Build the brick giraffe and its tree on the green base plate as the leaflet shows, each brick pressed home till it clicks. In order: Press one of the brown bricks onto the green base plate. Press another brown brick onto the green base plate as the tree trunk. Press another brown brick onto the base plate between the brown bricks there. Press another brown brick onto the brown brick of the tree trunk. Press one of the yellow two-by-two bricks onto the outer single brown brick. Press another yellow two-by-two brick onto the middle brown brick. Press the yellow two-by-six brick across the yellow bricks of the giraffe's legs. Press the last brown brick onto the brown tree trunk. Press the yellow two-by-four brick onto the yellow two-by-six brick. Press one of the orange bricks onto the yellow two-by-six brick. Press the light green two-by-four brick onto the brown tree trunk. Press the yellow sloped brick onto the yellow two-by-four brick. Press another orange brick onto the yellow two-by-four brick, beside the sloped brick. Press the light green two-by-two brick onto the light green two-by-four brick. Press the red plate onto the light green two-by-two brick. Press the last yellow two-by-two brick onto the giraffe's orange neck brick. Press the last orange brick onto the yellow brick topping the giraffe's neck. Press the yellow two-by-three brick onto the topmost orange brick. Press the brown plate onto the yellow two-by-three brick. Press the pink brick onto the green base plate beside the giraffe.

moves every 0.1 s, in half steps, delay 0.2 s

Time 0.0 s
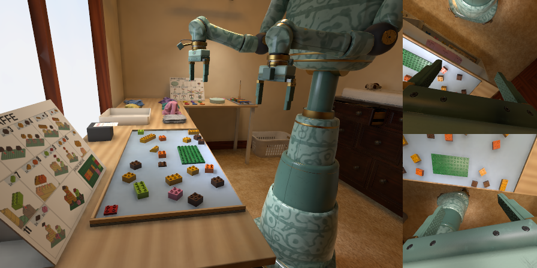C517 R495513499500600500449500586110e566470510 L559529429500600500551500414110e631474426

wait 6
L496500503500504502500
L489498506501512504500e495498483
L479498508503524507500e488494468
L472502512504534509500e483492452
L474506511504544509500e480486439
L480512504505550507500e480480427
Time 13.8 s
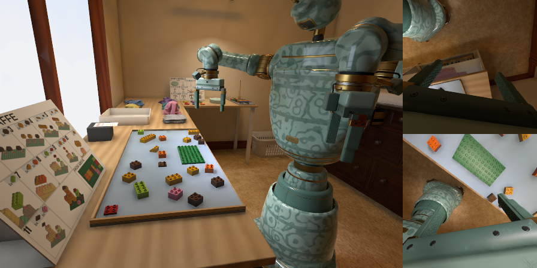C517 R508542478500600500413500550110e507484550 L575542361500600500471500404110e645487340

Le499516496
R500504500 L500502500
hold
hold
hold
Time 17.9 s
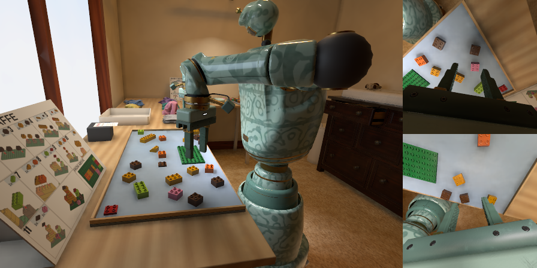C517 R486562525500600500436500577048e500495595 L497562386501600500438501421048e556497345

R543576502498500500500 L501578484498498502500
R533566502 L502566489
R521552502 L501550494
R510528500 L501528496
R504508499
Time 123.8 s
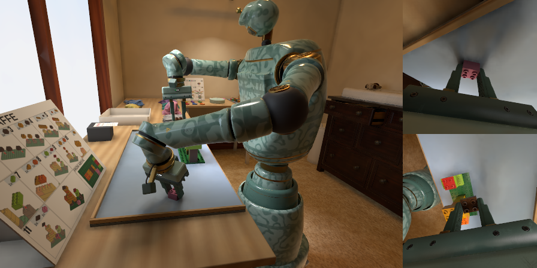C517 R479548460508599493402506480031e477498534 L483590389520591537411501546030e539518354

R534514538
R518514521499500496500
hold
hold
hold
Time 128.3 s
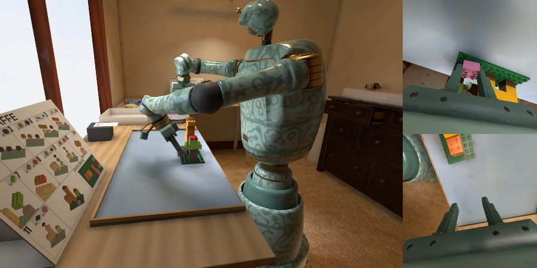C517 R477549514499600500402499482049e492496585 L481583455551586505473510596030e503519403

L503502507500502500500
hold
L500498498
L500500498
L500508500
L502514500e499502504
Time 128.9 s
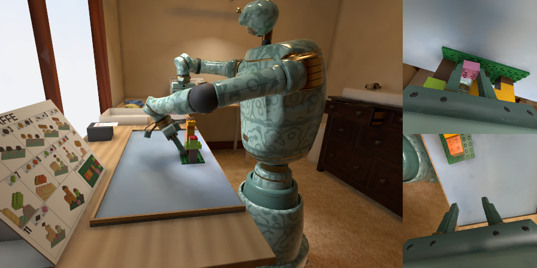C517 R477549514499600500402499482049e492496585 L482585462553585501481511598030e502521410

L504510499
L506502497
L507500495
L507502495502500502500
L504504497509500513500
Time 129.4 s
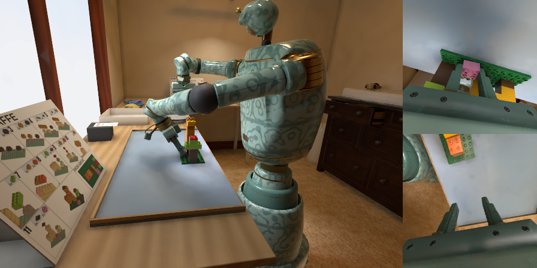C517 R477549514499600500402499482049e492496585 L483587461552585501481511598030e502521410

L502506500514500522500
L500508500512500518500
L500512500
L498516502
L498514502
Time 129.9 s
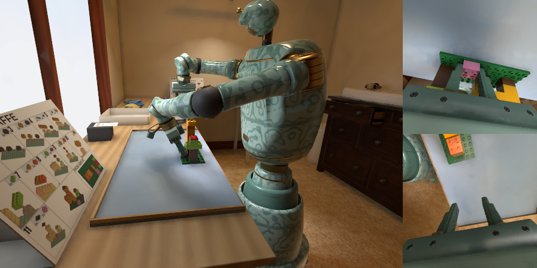C517 R477549514499600500402499482049e492496585 L483588461542590508480500598030e505523401

L498516500
hold
hold
L500508500
L500502500500500500510
L500500500500500500509
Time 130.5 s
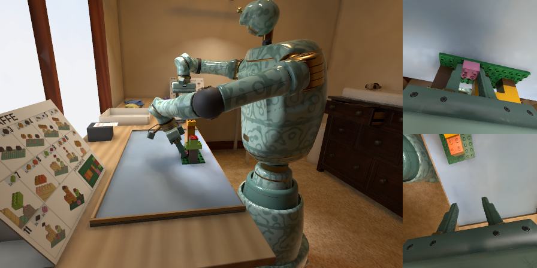C517 R477549514499600500402499482049e492496585 L483588461542590508480501598030e504523401

hold
hold
hold
hold
L487470494499500504500
L475442486500500508500
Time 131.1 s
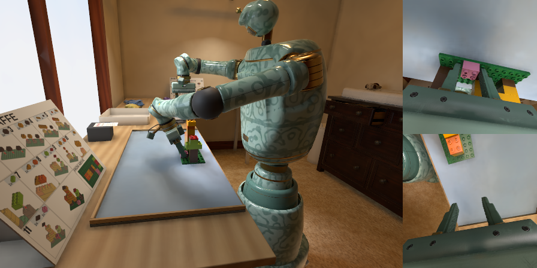C517 R477549514499600500402499482049e492496585 L483589461542590508480501598039e504523401

L471430467498500513500
L476432448497500517500
L490452427496500519500
L505476409496500519500
L514494402495500517500
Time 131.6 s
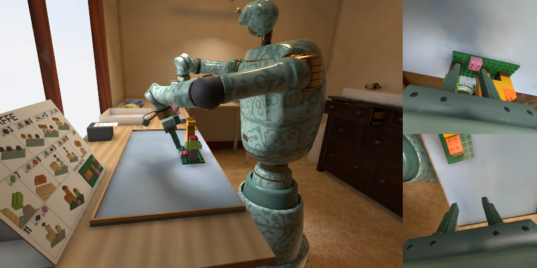C517 R477549514499600500402499482049e492496585 L477575454533594507480500598039e504513394

L520504401495500517500
L522506402496502519500
L522504402496502519500
L521504406495500517500
L519506411495500515500
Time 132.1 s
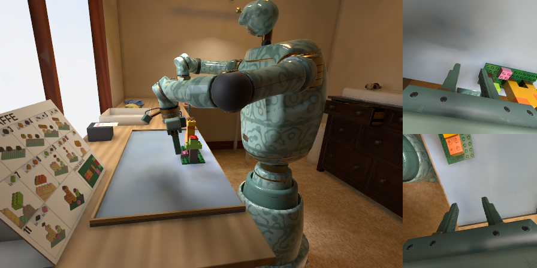C517 R477549514499600500402499482049e492496585 L481573425513599503481500598039e522511366

L516504424496500513500
L513502440498500511500
L508502468
L502500489
hold
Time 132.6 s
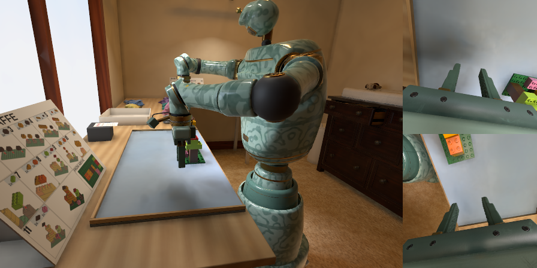C517 R477549514499600500402499482049e492496585 L485574404500600500481500598039e537512354

hold
hold
hold
hold
hold
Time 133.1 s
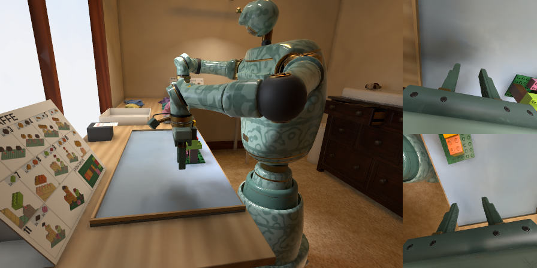C517 R477549514499600500402499482049e492496585 L485574404501600500481500598039e537512354

hold
hold
hold
hold
hold
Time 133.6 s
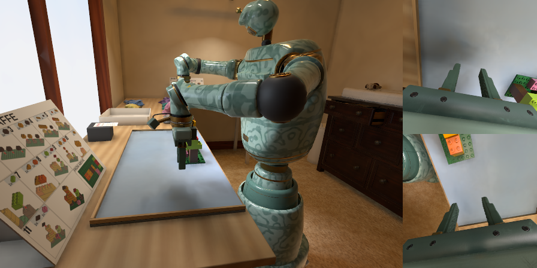C517 R477549514499600500402499482049e492496585 L485574404501600500481500598039e537512354

done
